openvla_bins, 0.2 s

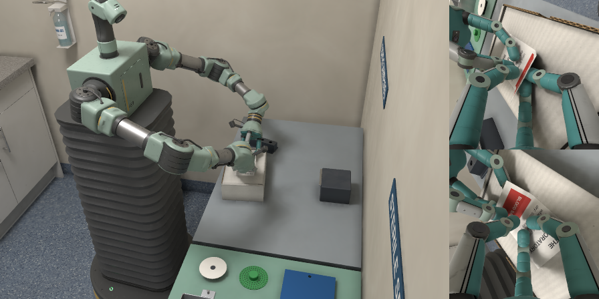R 83 60 1805, 12 18 98, -7 98 -18, 11, tips 0 -15 147, 11 6 146, -12 6 146. L 88 29 1843, -22 93 -30, -73 5 69, 8, tips 0 10 145, 13 -8 146, -9 -3 145. Base. Camera 1191, -4 -81 -58

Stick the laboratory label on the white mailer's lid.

128 128 128 128 128 128 46 128 128 128 129 129 128 128 128 128 128 128 128 128 128 128 33 128 129 128 128 128 128 127 127 128 128 128 128
